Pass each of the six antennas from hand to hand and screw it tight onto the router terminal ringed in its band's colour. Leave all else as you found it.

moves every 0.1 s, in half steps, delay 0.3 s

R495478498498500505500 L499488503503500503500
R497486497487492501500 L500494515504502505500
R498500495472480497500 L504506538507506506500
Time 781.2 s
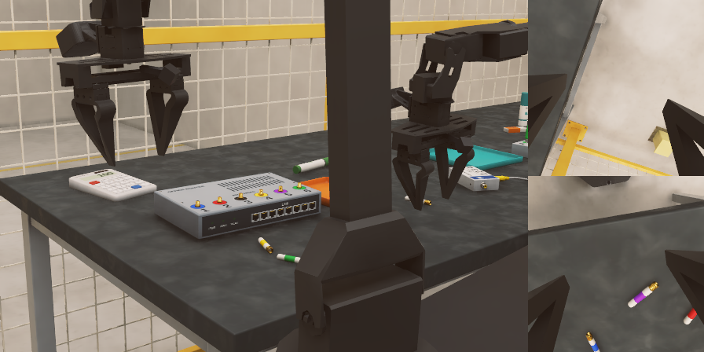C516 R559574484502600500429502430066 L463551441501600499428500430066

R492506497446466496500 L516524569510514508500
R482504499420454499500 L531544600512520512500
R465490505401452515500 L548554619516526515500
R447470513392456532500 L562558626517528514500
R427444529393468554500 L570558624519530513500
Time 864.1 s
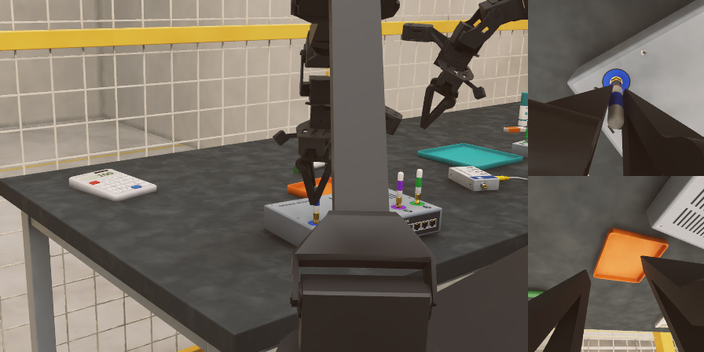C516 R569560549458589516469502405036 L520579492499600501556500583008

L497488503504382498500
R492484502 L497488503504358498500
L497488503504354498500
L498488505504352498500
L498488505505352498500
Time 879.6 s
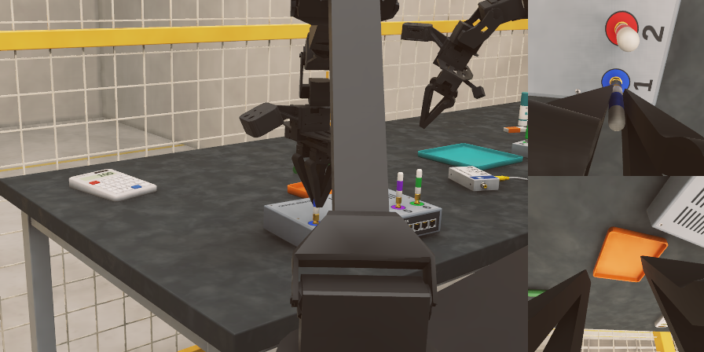C516 R569560549458589516469502405036 L520580491498600501503501400008

L500482504501648502500
L500482504501648502500
L500482504501646502500
L500482504501646502500
L500482504501646502500
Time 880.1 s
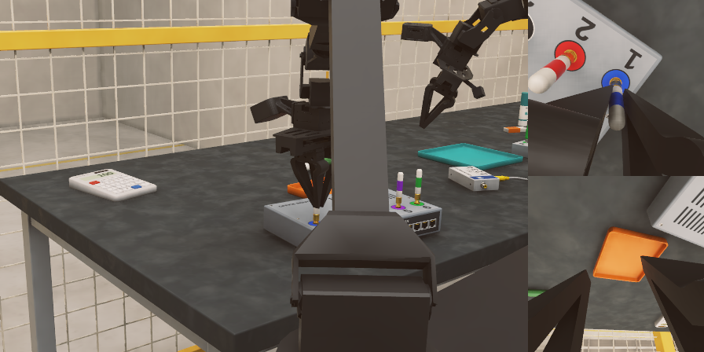C516 R569560549458589516469502405036 L520580491498600501412499453008

L500482504501646502500
L500482504501646502500
L499482503501648502500
L497482503501648502500
L497482503501648502500
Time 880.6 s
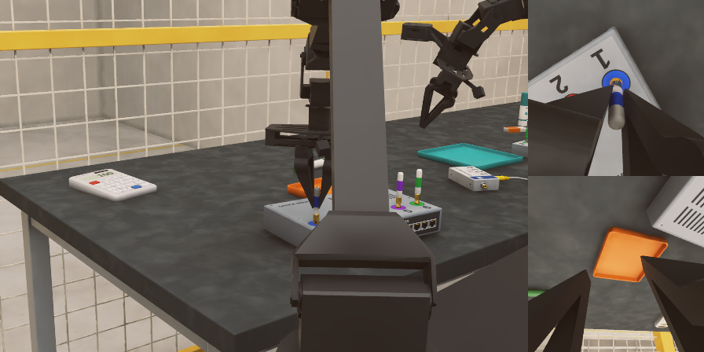C516 R569560549458589516469502405036 L520580491499600501412498548008

L497482503501646502500
L497482503501646502500
L497482503501646502500
L497482503501646502500
L497482503503630501512
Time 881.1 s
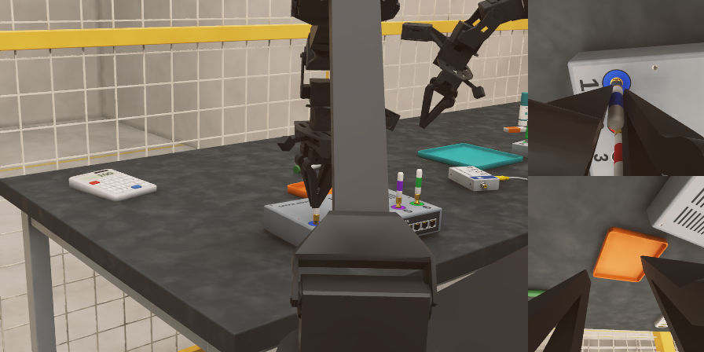C516 R569560549458589516469502405036 L520580491499600500515500599008

L497482503503548501500
L497482503504454500500
L497482503505384498500
L498482505505358498500
L497482503505354498500
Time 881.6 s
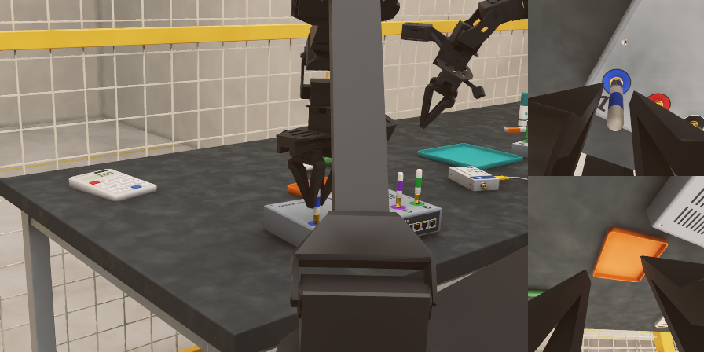C516 R569560549458589516469502405036 L520580491498600500561501579020

L497482503505352498500
L498482505505352498500
L498482505505352498500
L498482505505352498500
L498482505505352498500
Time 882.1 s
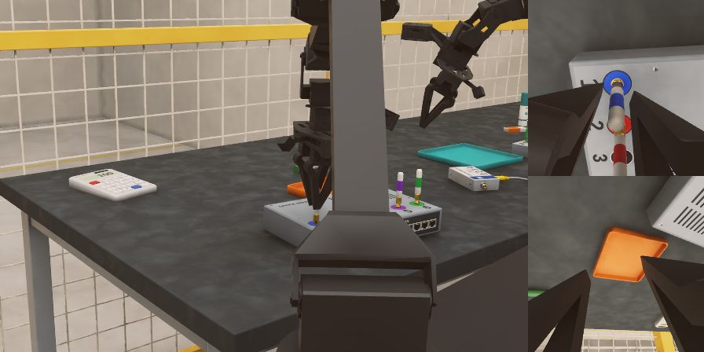C516 R569560549458589516469502405036 L520580491499600500459499591020

L498482505505352498500
L498482505506352499500
L498482505506352499500
L498482505506352499500
L500482504506354499500
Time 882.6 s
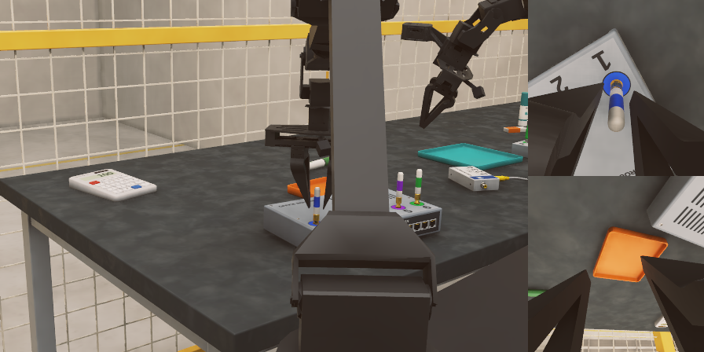C516 R569560549458589516469502405036 L520580491499600500400499493020

L501482506505354498500
L501482506505354498500
L501482506506352499500
L501482506506352499500
L499482507506352499500
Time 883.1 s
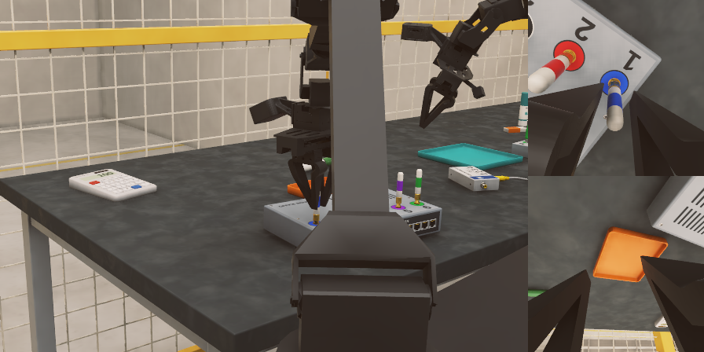C516 R569560549458589516469502405036 L520580491499600500452499412020

L501482506508354498500
L501482506506362499500
L501482506506404499500
L500482504506450499500
hold
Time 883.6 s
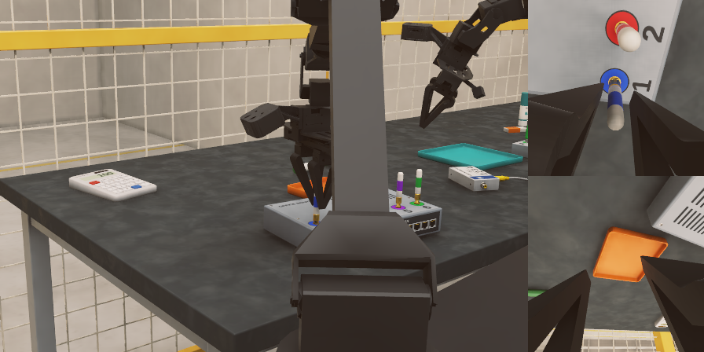C516 R569560549458589516469502405036 L520580491499600500557501418020

hold
L501480506506450499500
L499480507506408499500
L499480507506412499500
hold
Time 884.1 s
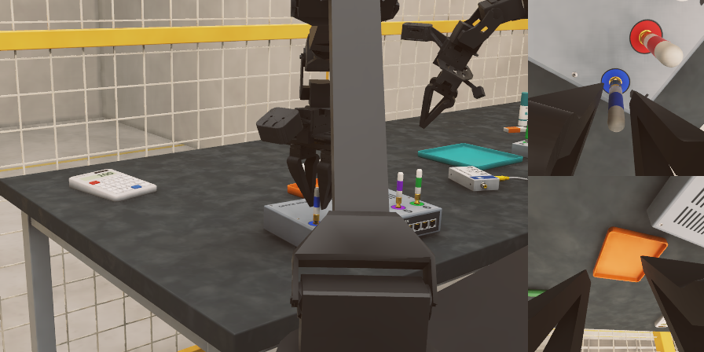C516 R569560549458589516469502405036 L520580491499600500582501442020

L499480507504486500500
L499480507504496500500
hold
L500480509504506500481
L500478509504546500500
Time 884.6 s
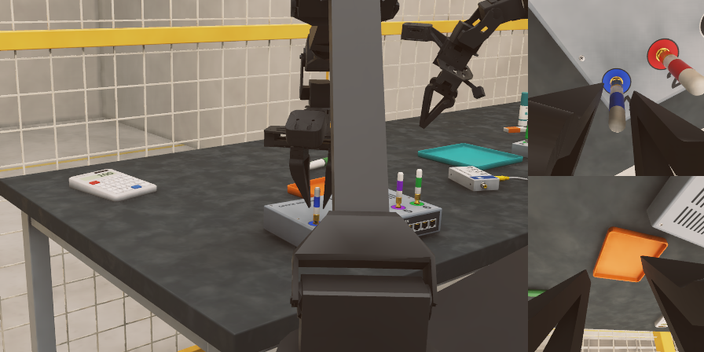C516 R569560549458589516469502405036 L520580491498600500595501469020

L500478509504592500500
L502478508504626500500
L502478508503638501500
L502480508503640501500
L503480507503640501500
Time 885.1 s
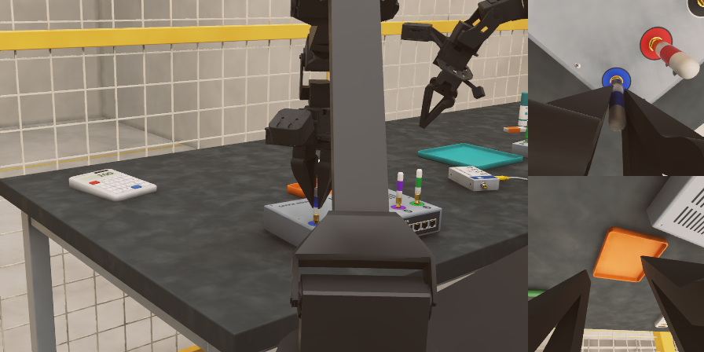C516 R569560549458589516469502405036 L520580491498600500574501433008

L503480507503640501500
L503478507503638501500
L503480507503640501500
L501480506503640501500
L501480506503640501500
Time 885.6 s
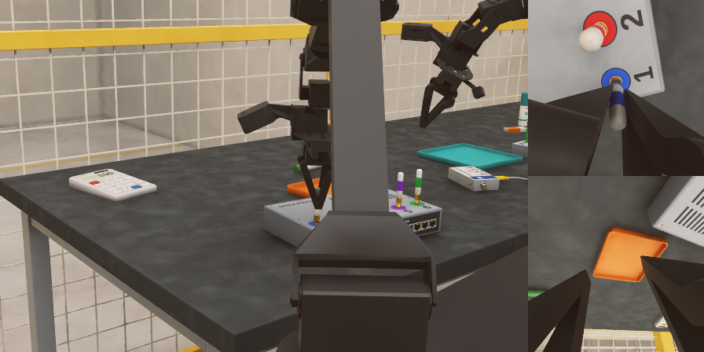C516 R569560549458589516469502405036 L520580491498600500478500402008

L499480507503638501500
L499478507503638501500
L499478507503640501500
L498478505503638501500
L496478506503638501500
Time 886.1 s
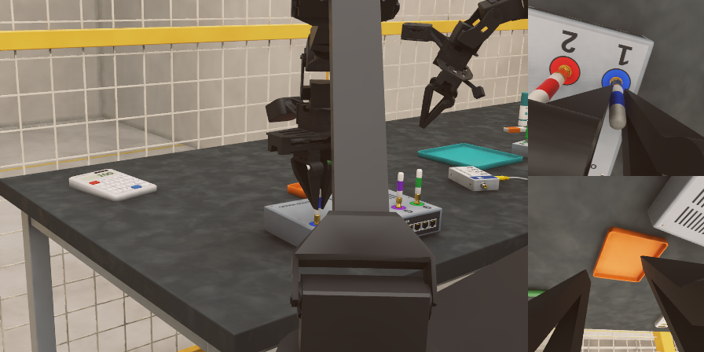C516 R569560549458589516469502405036 L520580491499600500402499481008

L496478506503638501500
L496478506503638501500
L494478507503638501500
L494478507503638501500
L493478508503638501500
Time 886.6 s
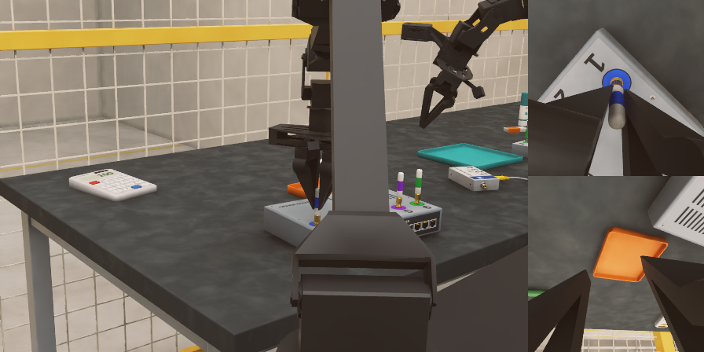C516 R569560549458589516469502405036 L521580491499600500427499568008

L492478506503640501500
L493478508503640501500
L493478508504632500500
L493478510504592500500
L495480509504548500500
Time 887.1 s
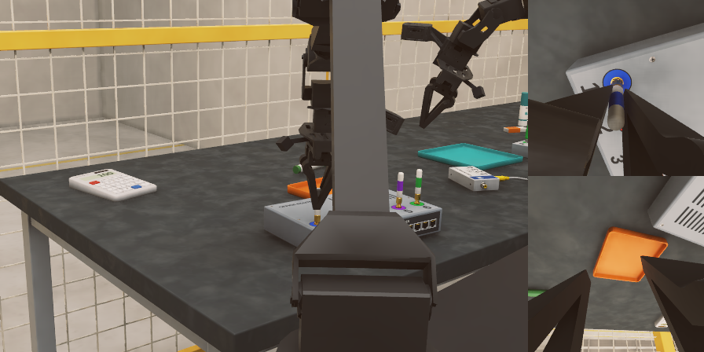C516 R569560549458589516469502405036 L521580491499600499532501595008

L495480509
hold
L495480509506502499515
hold
hold
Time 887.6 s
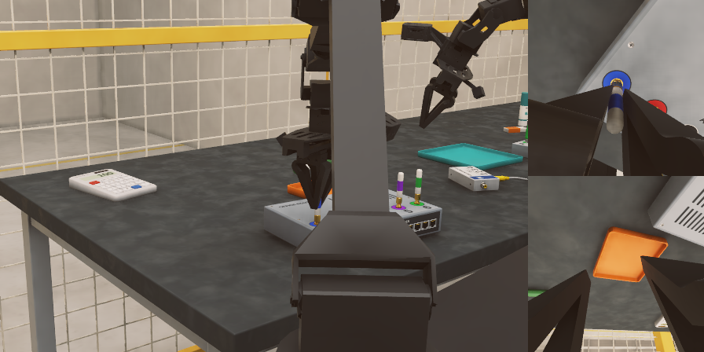C516 R569560549458589516469502405036 L521580491499600499559501581008

hold
L497474508
L499444512511500499500
L500410513513496500504
L502384514515476500500
L503374512517448499512
